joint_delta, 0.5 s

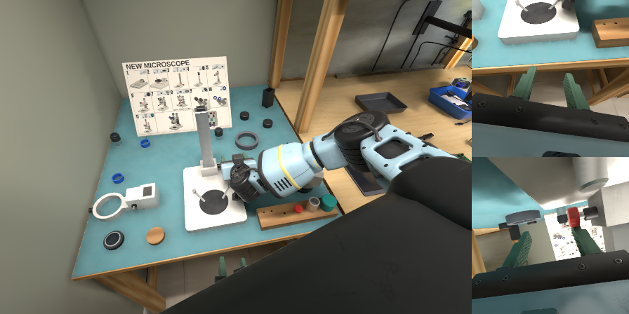R joints 85 33 -117 84 -5 -65 -56, 618 -265 63, 88 -23 -41, 26 97 0, 66. L joints 25 4 -83 100 -43 -77 54, 299 -109 39, 81 -22 -54, -40 -88 -25, 46. Torso joints 485. Base. Head -26 47. Camera 127 -35 647, 61 -30 -73, -44 -90 0

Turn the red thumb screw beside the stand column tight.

R479455506346500605513500 L500499500499500500500500 B500500500
